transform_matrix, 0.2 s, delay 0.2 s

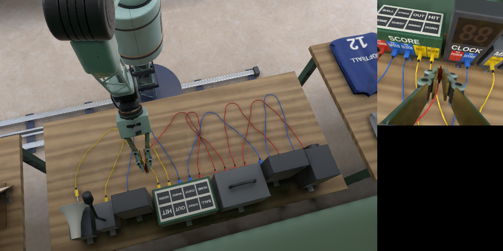R -77 -701 116, 1 -65 -76, -100 -1 0, 11. Base. Camera -7 -1044 1302, 12 37 -92, 97 -25 2
matrix: 0.002 -1.000 0.008 -0.077 -0.764 -0.006 -0.645 -0.701 0.645 -0.005 -0.764 0.116; gripper: 0.011
base: 0.000 0.000 0.000

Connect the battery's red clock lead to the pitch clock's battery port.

matrix: 0.000 -1.000 0.003 -0.124 -0.762 -0.002 -0.648 -0.729 0.648 -0.002 -0.762 0.071; gripper: 0.000
